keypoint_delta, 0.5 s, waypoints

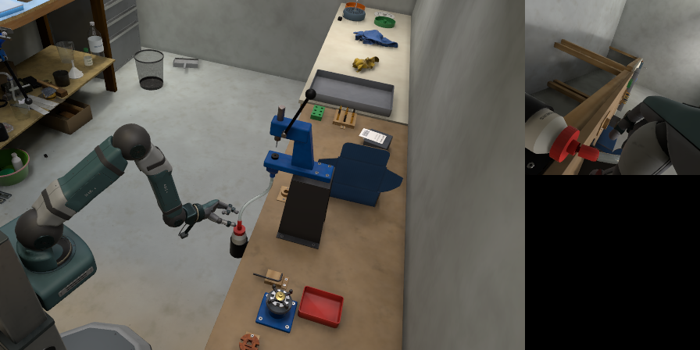R -6 1123 1034, 92 37 -10, 11 0 99, 29, tips 15 17 125, 15 79 125, 6 44 74. Base. Camera 1169, 6 66 75, 100 -9 0

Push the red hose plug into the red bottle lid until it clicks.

R510506499502500512499499482t501513498i501484498m500500499 B500500500
